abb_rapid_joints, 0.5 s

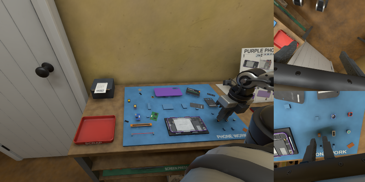R joints 72 123 -100 112 -90 64 13, 159 -556 51, 0 0 -100, -43 -90 0, 17. L joints 115 47 -80 124 -60 102 -97, 300 150 305, 0 0 -100, 0 100 0, 110. Torso joints 414. Base. Head -35 39. Camera 110 -49 477, 63 -44 -64, -57 -82 0
T_ROB_R: MoveAbsJ [72.2,122.8,-99.7,111.7,-89.9,63.6,13.5], vmax, fine, tool0;
T_ROB_R: g_MoveTo 17.2;
T_ROB_L: MoveAbsJ [114.8,46.5,-80.2,124.3,-59.5,102.3,-97.3], vmax, fine, tool0;
T_ROB_L: g_MoveTo 110.0;
Set_torso [413.7];
Set_base [0.0,0.0,0.0];
Set_head [-35.0,39.5];

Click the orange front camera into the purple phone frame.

T_ROB_R: MoveAbsJ [73.0,122.2,-101.5,111.1,-90.6,62.8,19.7], vmax, fine, tool0;
T_ROB_L: MoveAbsJ [114.9,46.5,-80.2,124.3,-59.5,102.3,-97.3], vmax, fine, tool0;
Set_head [-34.9,39.5];
